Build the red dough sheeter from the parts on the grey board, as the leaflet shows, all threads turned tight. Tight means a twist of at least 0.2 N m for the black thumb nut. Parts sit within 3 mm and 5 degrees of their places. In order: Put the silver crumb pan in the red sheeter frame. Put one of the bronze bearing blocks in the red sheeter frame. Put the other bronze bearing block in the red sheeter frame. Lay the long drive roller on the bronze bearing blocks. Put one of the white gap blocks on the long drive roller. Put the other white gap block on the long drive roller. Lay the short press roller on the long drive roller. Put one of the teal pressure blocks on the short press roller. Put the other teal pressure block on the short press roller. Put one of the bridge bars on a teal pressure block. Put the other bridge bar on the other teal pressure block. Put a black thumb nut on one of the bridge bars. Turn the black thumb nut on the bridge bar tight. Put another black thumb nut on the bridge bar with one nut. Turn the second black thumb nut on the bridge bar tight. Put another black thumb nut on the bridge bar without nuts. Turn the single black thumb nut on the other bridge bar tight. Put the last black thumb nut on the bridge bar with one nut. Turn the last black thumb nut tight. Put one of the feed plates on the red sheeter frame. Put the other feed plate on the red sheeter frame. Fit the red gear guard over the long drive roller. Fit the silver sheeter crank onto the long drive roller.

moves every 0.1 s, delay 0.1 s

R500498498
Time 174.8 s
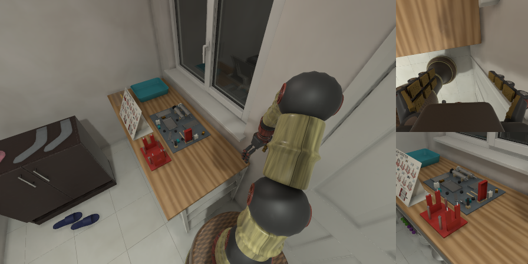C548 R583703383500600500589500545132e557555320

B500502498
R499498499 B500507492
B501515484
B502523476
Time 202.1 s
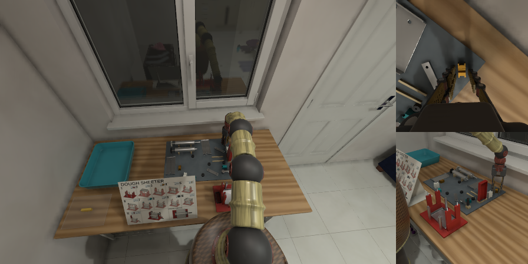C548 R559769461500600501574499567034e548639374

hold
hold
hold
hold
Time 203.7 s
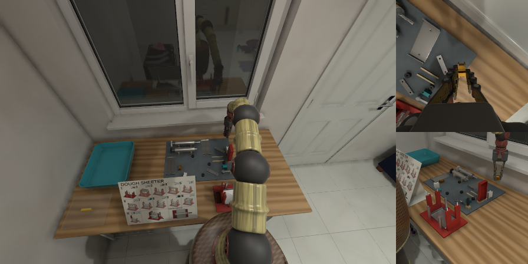C548 R560739458500600502575499567019e548615369

R509456457499507501500
R511467448498508501500
R513477442498510500500
R514482440498510500500
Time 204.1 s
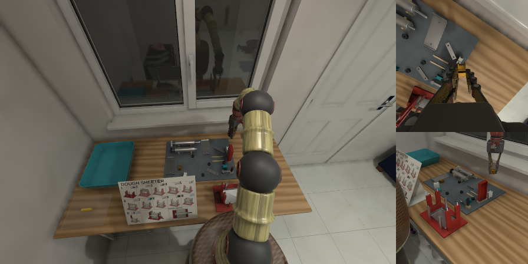C548 R564722439500600502581499558019e550591358

R513484439498510500500
R514487439499510500500
R514490438499510500500
R514494437498511500500
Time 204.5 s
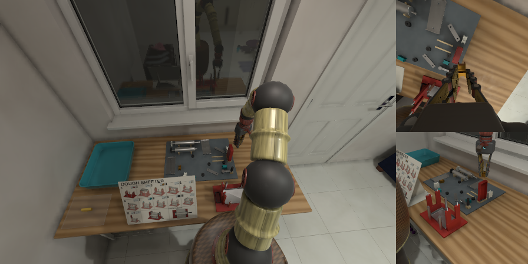C548 R570717411500600502590500544019e553571340

R514497438498511500500
R514500438499510500500
R514503438499510500500
R514506438499510500500
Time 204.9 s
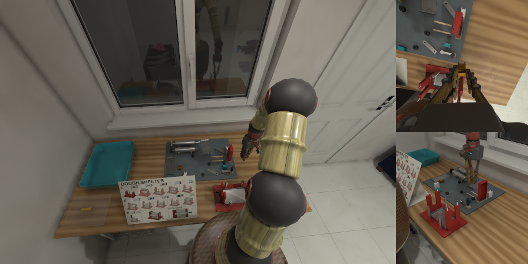C548 R575717388499600501595500531019e555564330

R513508438499510500500
R513509438499510500500
R512510442498510500500
R511511449498509500500
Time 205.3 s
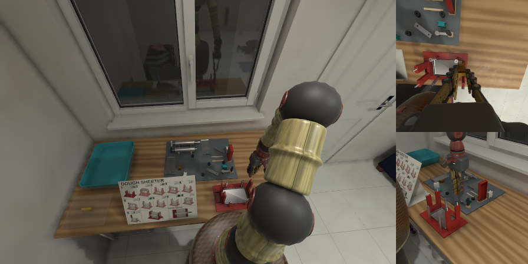C548 R581721363499600501599501516019e559560319

R508514463499506499500
R505518479499503499500
R502518491
R500512497
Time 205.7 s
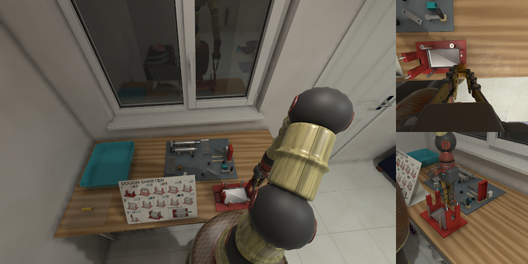C548 R584728350499600500600501509019e564561317

R499505499
hold
hold
hold
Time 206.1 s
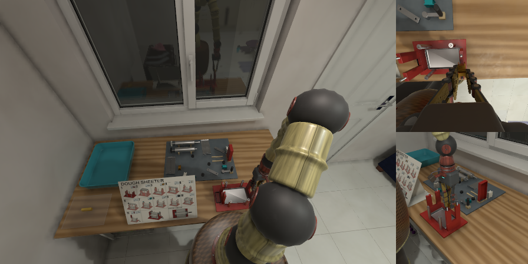C548 R584731350499600499600501509019e566564319

hold
hold
hold
R500499499
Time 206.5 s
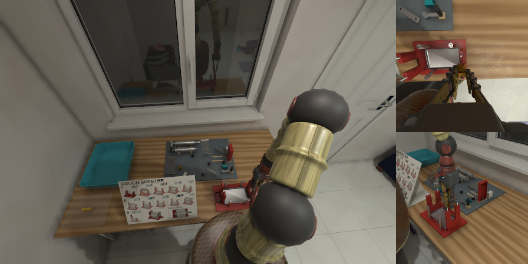C548 R584731350499600499600501509019e566564319

R500499499
hold
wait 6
R499504501
R499511502501500500500
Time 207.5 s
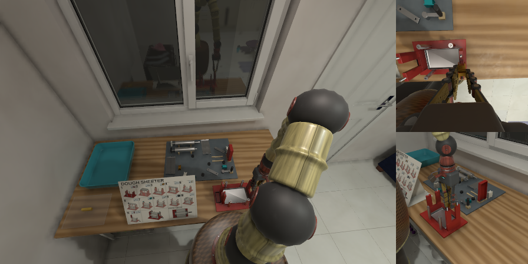C548 R584731350499600499600501509019e566564319

R499519501
R499525499
R499530498
R500532498
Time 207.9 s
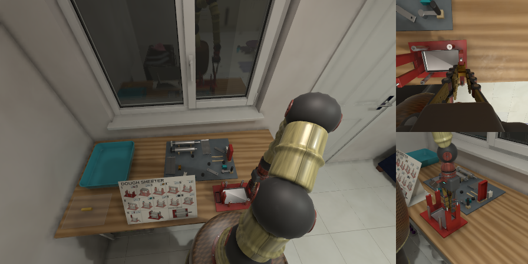C548 R584739351499600500600501509019e569571325

R500530499
R499524498
R499515498
R499507498
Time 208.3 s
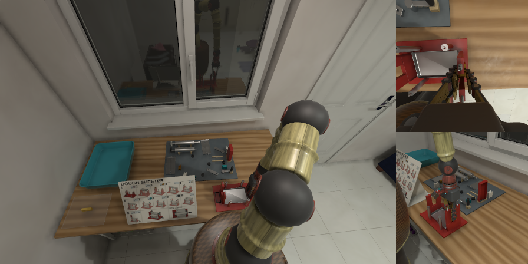C548 R583753350499600500600501509019e573582332

Re506501515
R499501498
R500501499
Re503501509
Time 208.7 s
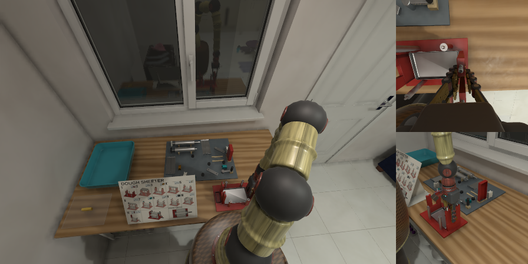C548 R584754351500600500600500509019e574583335

hold
hold
R500498499
hold
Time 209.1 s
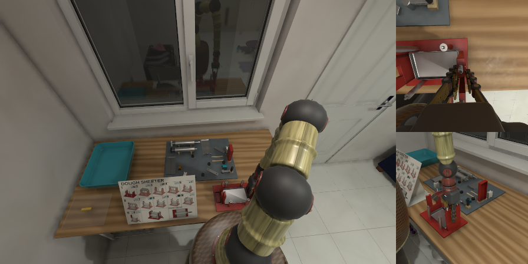C548 R584754351500600500600500509019e575583335

hold
hold
R499499498500500500515
hold
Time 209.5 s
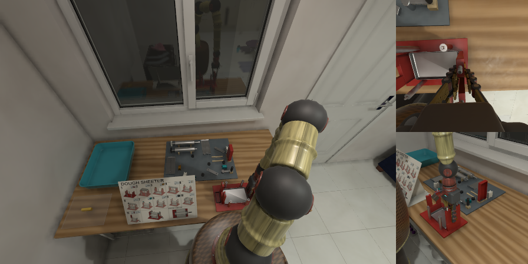C548 R584754351499600500600501509019e575583335

hold
hold
R500498499
hold
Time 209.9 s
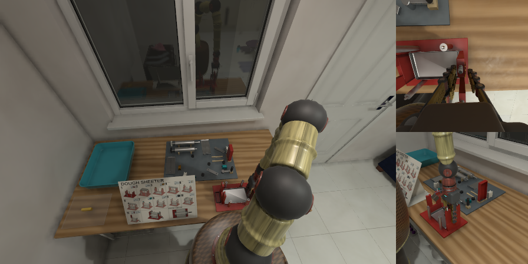C548 R583754350499600500600501509034e575583335

hold
R499489499
R499476499
R498458500
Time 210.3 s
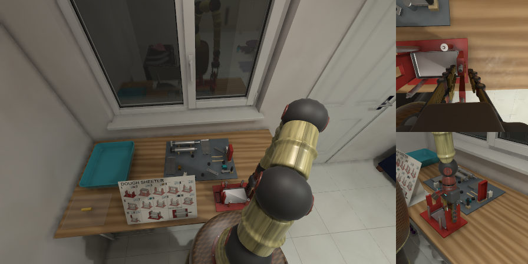C548 R583752350499600500600501509034e574581334

R496445500
R486443505
R472450511
R457466519
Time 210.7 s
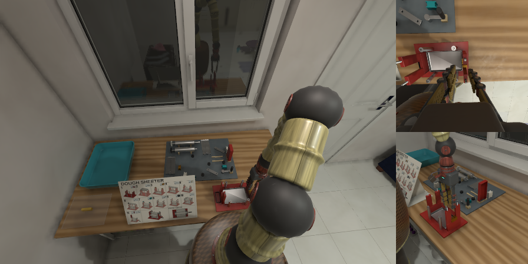C548 R577728354500600501600500509034e561561321

R447481524
R441493526499501501500
R440499526500501501500
R440503524
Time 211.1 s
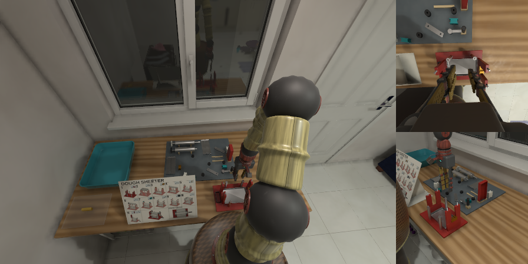C548 R555723364501600500600499508034e546559324

R440504524
R439506524
R440509525
R440512525500501502500
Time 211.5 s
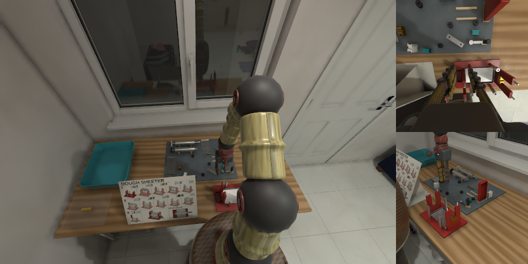C548 R533726374501600500600499508034e535561329

R441514525
R442517524
R443519523
R443521523
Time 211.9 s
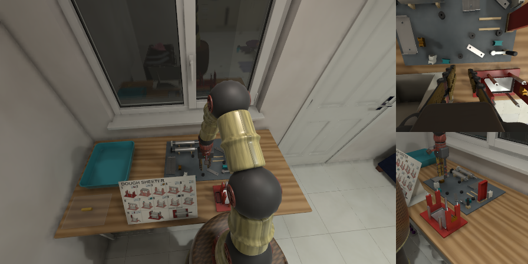C548 R509733385501600499600499507034e521569337

R444523523501501501500
R445524523
R445524523
R447524522501500502500
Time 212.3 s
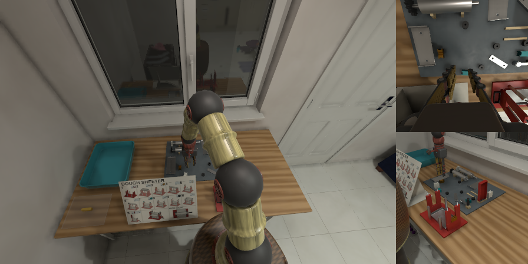C548 R486743395501600499600499506034e506582345

R452524520
R466524513
R481524507
R493519502
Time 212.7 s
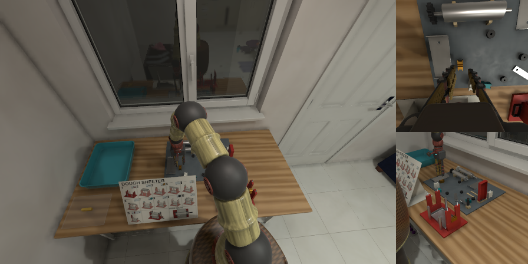C548 R469753403501600499600499506034e495596350

R499511500
R501504500
hold
hold
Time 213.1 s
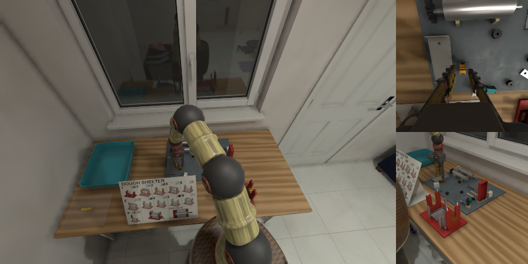C548 R468758403500600500600500506034e493601352

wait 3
R502498499
hold
R502498500
hold
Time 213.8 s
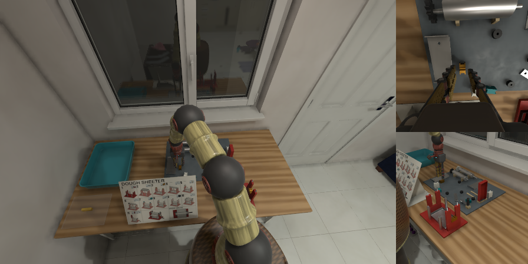C548 R468758403500600500600500506034e493601352

hold
R502508500
R502516500
R503519499
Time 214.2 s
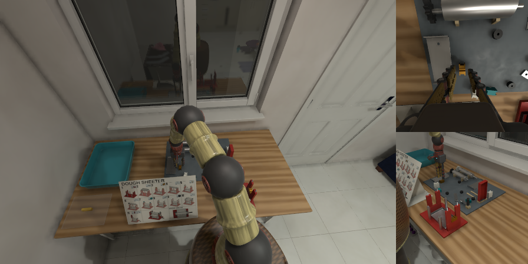C548 R468762404500600500600500506034e493604353

R502515500
R501510500
R501505499
hold
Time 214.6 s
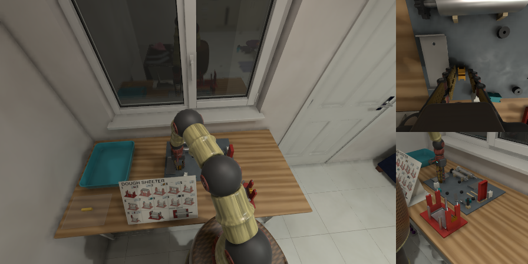C548 R468767404500600500600500506034e493608354

hold
R501498500
hold
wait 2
R501498499500501500466
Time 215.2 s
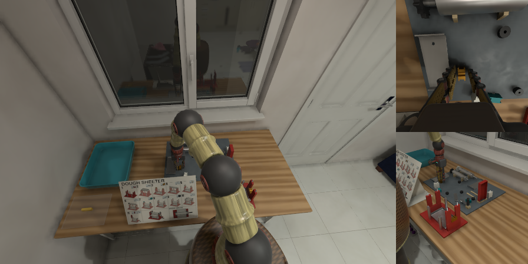C548 R468768404500600500600500506034e492608355

hold
hold
hold
hold
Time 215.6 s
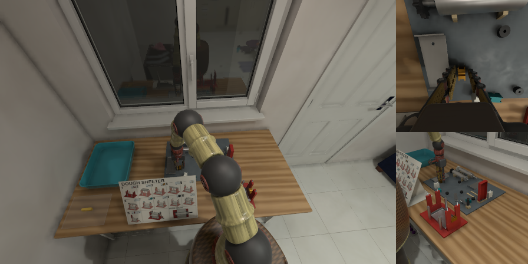C548 R468768404500600500600500505033e492608355

hold
hold
hold
hold
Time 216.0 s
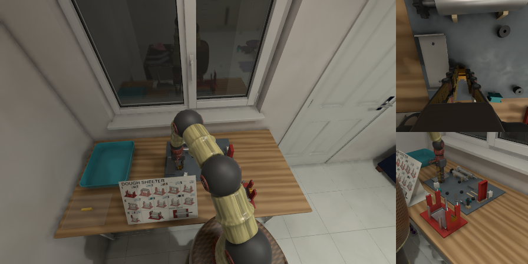C548 R468768404500600500600500505019e492608355

hold
hold
hold
R502491499
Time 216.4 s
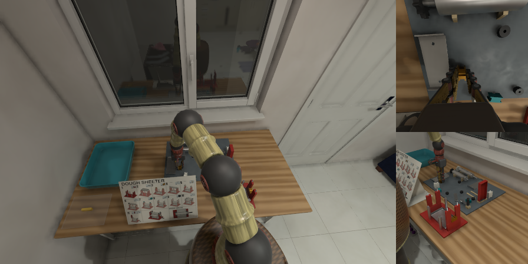C548 R468768404500600500600500505019e492608355

R502479499
R506464497
R513451491
R523447483500499500500
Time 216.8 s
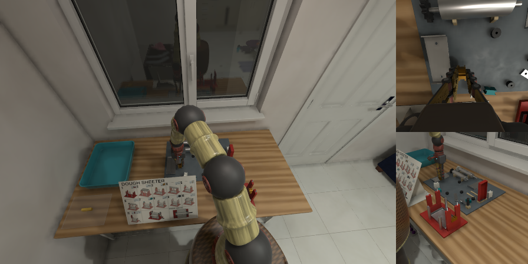C548 R470757402499600500600501505019e494601352

R533453476
R540461470
R543465468
R545469467
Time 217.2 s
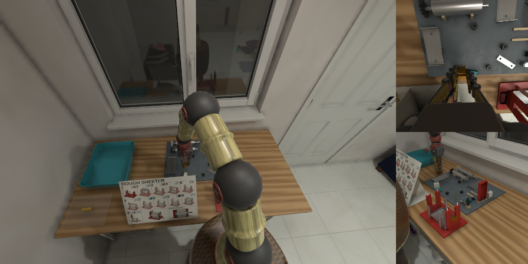C548 R484738392499600501600501506019e503581343

R547472466499499499500
R548475464
R549479463
R549484463
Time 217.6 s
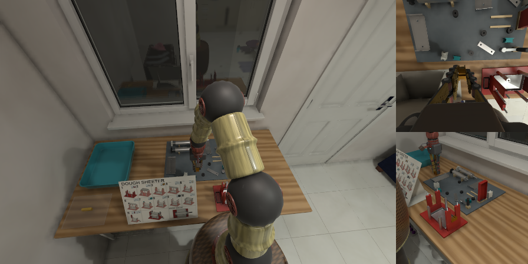C548 R503727377499600501600501507019e515567332

R550489462498499499500
R551492462
R552495462
R549499463
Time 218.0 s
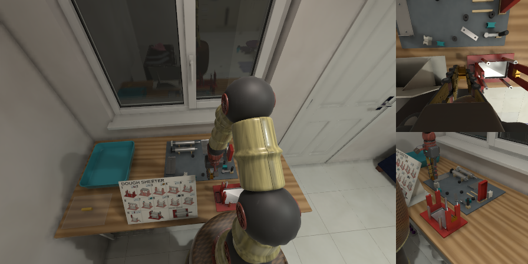C548 R523723362499600500600501508019e528558322

R542502467
R531507476500499499500
R518515486
R507517493
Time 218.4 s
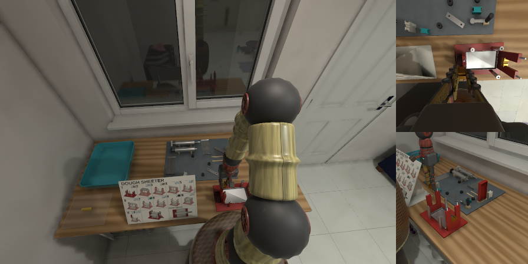C548 R538725350498600501600502508019e537557318

R502513498
R500505499
hold
hold
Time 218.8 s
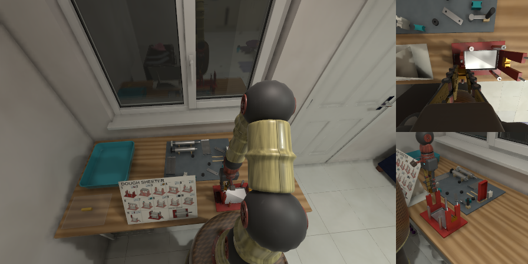C548 R540730349499600500600501509019e539561322

hold
R500499499
hold
hold
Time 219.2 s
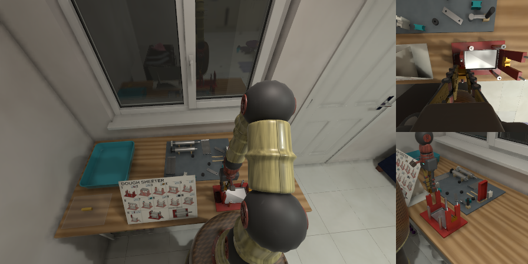C548 R540730349499600500600501509019e539561322

R499499499
hold
hold
hold
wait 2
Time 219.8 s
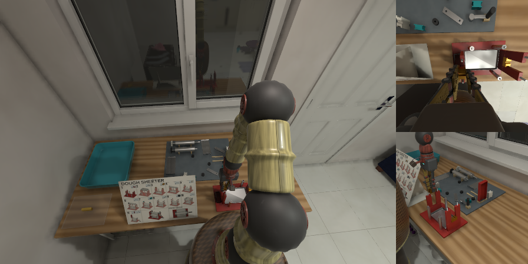C548 R539731349499600500600501509019e538561322

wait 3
R501504500
R502511500500501499500
R501520500
R500525500
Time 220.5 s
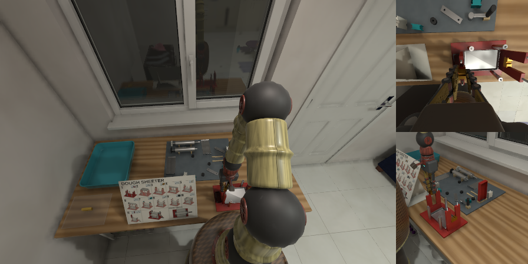C548 R540734349500600500600500508019e539563325

R500530499
R500532499
R500530499
R500524498
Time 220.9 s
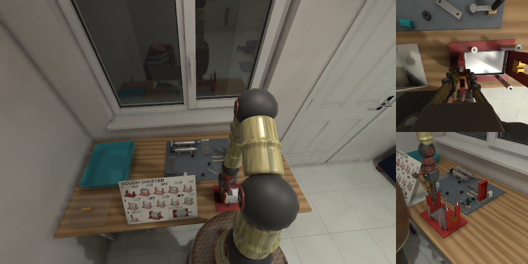C548 R540748349500600500600500508019e539574336

R500515498
R500507499
R500502499
hold
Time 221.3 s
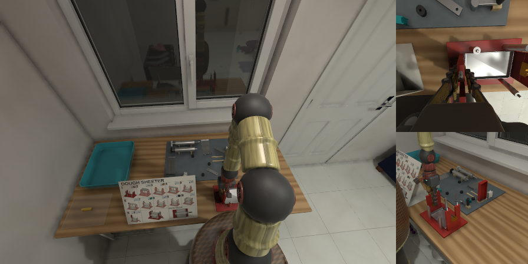C548 R540754349500600500600500508019e539581341

hold
R500499500
hold
hold
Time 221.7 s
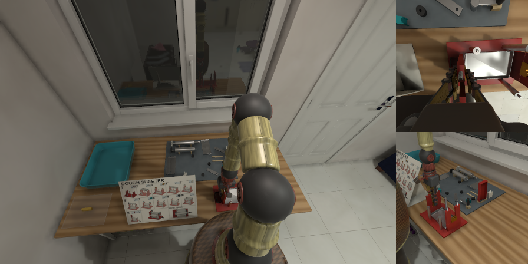C548 R540754349500600500600500508019e539581341

hold
R500498499
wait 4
R500498499500500500535
hold
hold
hold
